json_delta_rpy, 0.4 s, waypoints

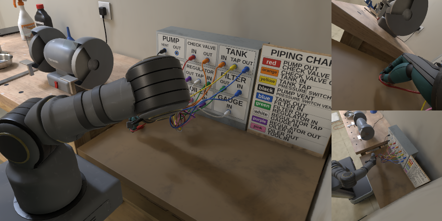R 417 93 36, 0 29 -96, 46 85 26, 0, tips 14 33 106, 18 42 105, 6 38 53. Base. Camera -119 -444 550, 69 51 -51, 59 -81 -1

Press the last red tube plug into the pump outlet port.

{"arm": {"position": {"x": -0.1, "y": 0.1, "z": -0.1}, "grip": 0.25, "thumb": {"thumb_x": -2.1, "thumb_y": -17.4, "thumb_z": -1.8}, "index": {"index_x": -5.2, "index_y": 19.9, "index_z": 0.1}, "middle": {"middle_x": 0.0, "middle_y": -0.9, "middle_z": 8.8}}, "base": {"forward": 0.0, "left": 0.2, "turn_left": 0.0}}
